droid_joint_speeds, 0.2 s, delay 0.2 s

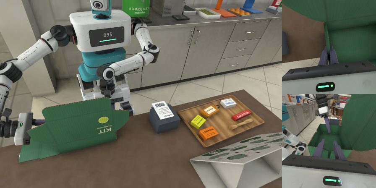R joints 49 63 -51 56 -33 90 -96, 495 -343 873, 13 94 -30, 99 -16 -5, 37. L joints 84 -10 -85 66 -115 85 67, 527 -127 828, 31 -5 -95, -14 -99 0, 9. Torso joints 270. Base. Camera 1042 -279 1502, -64 38 -67, 46 89 6

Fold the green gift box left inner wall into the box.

[0.11, 0.15, 0.07, 0.33, -0.06, -0.08, 0.08, 0.70, 0.00, 0.02, 0.00, 0.03, 0.00, 0.00, 0.01, 1.00, 0.001, 0.000, 0.000, 0.00]
